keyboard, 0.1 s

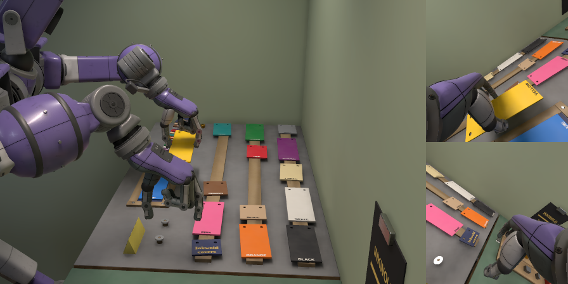R -71 436 803, 0 100 0, 100 0 -7, 48, tips 15 4 125, 15 90 126, 6 44 74, -10 40 66. L -75 448 1187, 3 100 -1, -100 3 6, 35, tips 15 -12 124, 15 -79 125, 6 -44 65, -10 -42 57. Base. Camera 558, 0 35 94, 100 0 0

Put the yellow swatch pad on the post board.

L> a17 f2 x15 middle 0 -1 -1
